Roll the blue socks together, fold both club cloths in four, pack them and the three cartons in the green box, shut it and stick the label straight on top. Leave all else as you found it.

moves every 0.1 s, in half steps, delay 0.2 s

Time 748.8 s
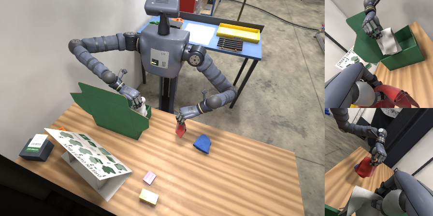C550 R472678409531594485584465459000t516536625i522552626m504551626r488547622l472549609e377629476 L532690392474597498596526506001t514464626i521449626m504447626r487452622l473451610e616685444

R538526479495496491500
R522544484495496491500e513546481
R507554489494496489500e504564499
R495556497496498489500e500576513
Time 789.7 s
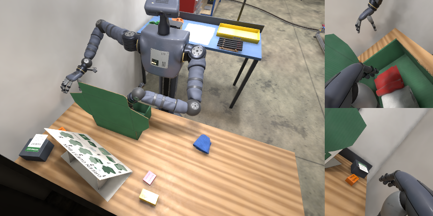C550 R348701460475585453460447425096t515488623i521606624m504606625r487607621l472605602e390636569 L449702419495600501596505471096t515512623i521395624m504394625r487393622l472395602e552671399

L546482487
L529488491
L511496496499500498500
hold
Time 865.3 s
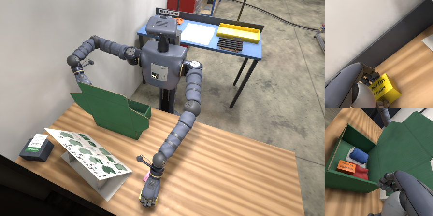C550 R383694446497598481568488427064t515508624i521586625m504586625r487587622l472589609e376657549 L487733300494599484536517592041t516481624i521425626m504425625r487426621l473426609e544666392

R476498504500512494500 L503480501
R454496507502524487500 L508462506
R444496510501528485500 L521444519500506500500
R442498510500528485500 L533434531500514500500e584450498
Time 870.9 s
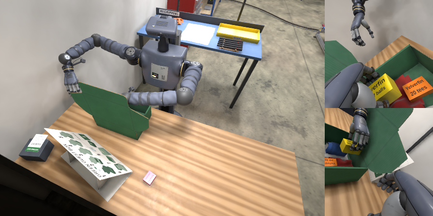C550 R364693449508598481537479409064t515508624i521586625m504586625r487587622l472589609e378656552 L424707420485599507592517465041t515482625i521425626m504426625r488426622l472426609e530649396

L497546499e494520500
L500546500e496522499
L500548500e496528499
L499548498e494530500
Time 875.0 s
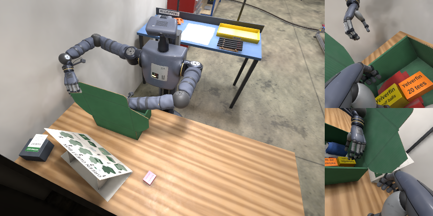C550 R364693449508598481537479409064t515508624i521586625m504586625r487587622l472589609e378656552 L423715420484599506592517465062t515492625i521415626m504415625r488414622l472412609e528653396

L511484503t500509500i500491500m500491500r500491500l500492497
L524466503500498500500
L542446499499498498500m500493500
L556438499499496496500l500499500
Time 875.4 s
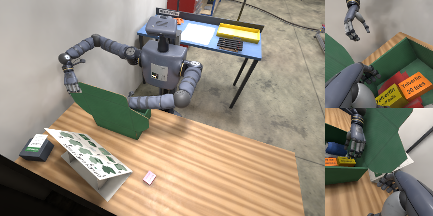C550 R364694449508598481537479409064t515508624i521586625m504586625r487587622l472589609e378656552 L425712420484599506592517465075t515498625i521408626m504408625r488407622l472406607e531650396

L573454491e570450496
L586476485499496498500
L592488479501494497500l500499500
L591492477502494499500
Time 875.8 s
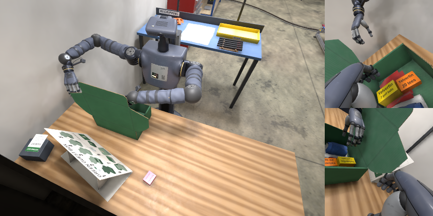C550 R364694449508598481537479409064t515508624i521586625m504586625r487587622l472589609e378656552 L441702419486599505594515468080t515501625i521406626m504406625r488405622l472405607e546640395

L591494477500496500500e593496502
L592492479499496498500
L590492479501494497500
L590494479501494497500
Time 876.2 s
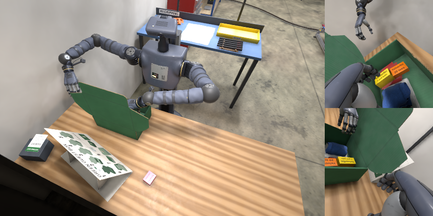C550 R364693449508598481537479409064t515508624i521586625m504586625r487587622l472589609e378656552 L459700414485599504595515471080t515501625i521406626m504406625r488405622l472405607e562639395

L591492477499496498500e592510525
L591492477499496498500e590510532
L588494474501492497500e589516536
L586496468501488497500
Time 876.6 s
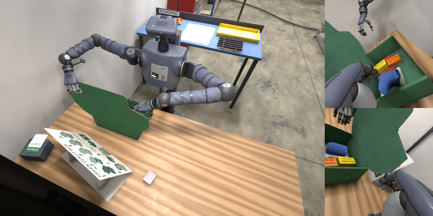C550 R365693449508598481537479409064t515508624i521586625m504586625r487587622l472589609e378656552 L481698409486599503596514476080t515501625i521406626m504406625r488405622l472405607e589641401

L581500457499484498500
L576504448499480498500
L575506444501478496500e560518542
L574506443501476496500e551512542
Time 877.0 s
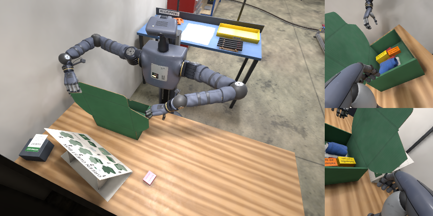C550 R365693449508598481537479409064t515508624i521586625m504586625r487587622l472589609e378656552 L500698400486599502598514488080t515501625i521406626m504406625r488405622l472405607e607647410

L571506441499476498500
L567508441499476498500
L547514430499472498500
L522518417501468496500
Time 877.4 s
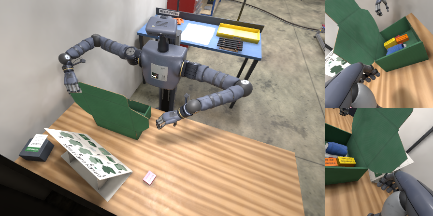C550 R364693449508598481537479409064t515508624i521586625m504586625r487587622l472589609e378656552 L516700387488599500599512506080t515501625i521406626m504406625r488405622l472405607e617651419

L499522412501468496500
L486524412499468496500e464480467
L486526412499468498500
L486524412499468498500
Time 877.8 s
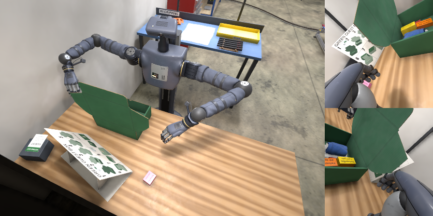C550 R364693449508598481537479409064t515508624i521586625m504586625r487587622l472589609e378656552 L517705368491600498595510530080t515501625i521406626m504406625r488405622l472405607e613650415

L481526414499468496500
L470526415499468496500e438486457
L455530424501470497500e425482455
L441532435501470497500
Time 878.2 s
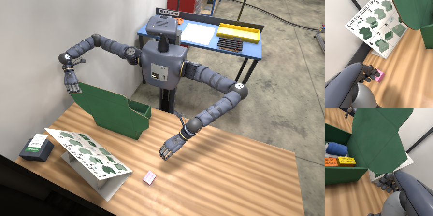C550 R365693449508598481537479409064t515508624i521586625m504586625r487587622l472589609e378656552 L514710348494600497585507552080t515501625i521406626m504406625r488405622l472405607e601648406

L433534442499472498500
L431534442499472498500
L431536442501472496500
L432540446501474496500
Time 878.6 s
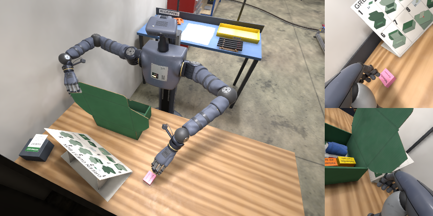C550 R364693449508598481537479409064t515508624i521586625m504586625r487587622l472589609e378656552 L500718334496600497571505570080t515501625i521406626m504406625r488405622l472405607e582647397

L440554458501476497500e413540478
L453568473500480500500e430546485
L475566487e453538490
L490550495498498501500
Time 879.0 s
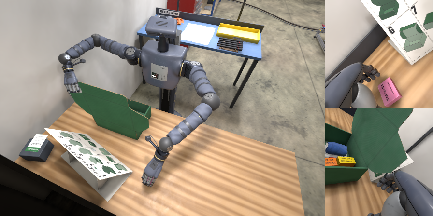C550 R364694449508598481537479409064t515508624i521586625m504586625r487587622l472589609e378656552 L488730325499600499558501582080t515501625i521406626m504406625r488405622l472405607e563654392

L496526499
hold
hold
L501500502
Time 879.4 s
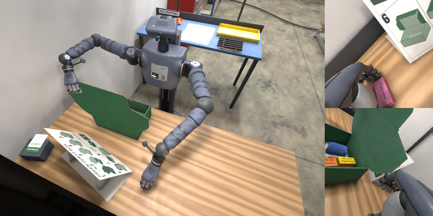C550 R364693449508598481537479409064t515508624i521586625m504586625r487587622l472589609e378656552 L487737324499600498557502582080t515501625i521406626m504406625r488405622l472405607e560658391

Lt500497500i500503500m500504500r500504500l500504502
Lt500489500i500511500m500512500r500511500l500512502
Li500511500m500512500r500511500
Lt500490500i500511500m500511500r500511500l500506500
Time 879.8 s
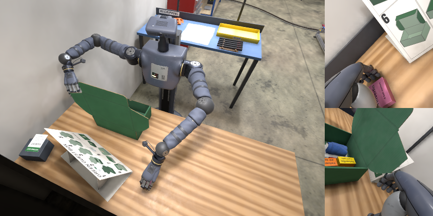C550 R364693449508598481537479409064t515508624i521586625m504586625r487587622l472589609e378656552 L487737324499600498557502582073t515498625i521409626m504410625r488410622l472410609e560658391

Lt500497500i500504500m500505500r500505500l500502500
Lt500502500i499500500m500500501r500504500l500502500
Lt500495500i500502500m500501500r500504500l500504500
Lt501487499i500506499m500502499r500503500
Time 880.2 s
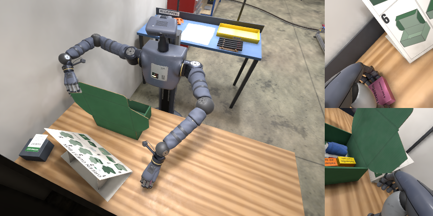C550 R364693449508598481537479409064t515508624i521586625m504586625r487587622l472589609e378656552 L487737324499600498557502582058t515491625i521418626m504419625r488419622l472417609e560658391

Lt501482498i500509499m500504499
Lr500503499
Lt500482498i500511499m500507499l500503500
hold
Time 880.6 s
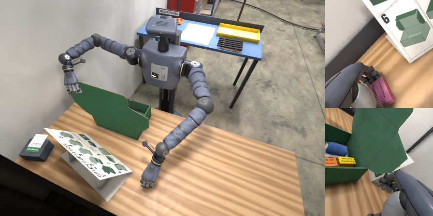C550 R364693449508598481537479409064t515508624i521586625m504586625r487587622l472589609e378656552 L487737324499600498557502582055t516489624i521419625m504419625r488420622l472421609e560658391

hold
hold
Lt499483498i499510499m500505499
Lt499484498i499509499
hold
Lt499485498i500509499
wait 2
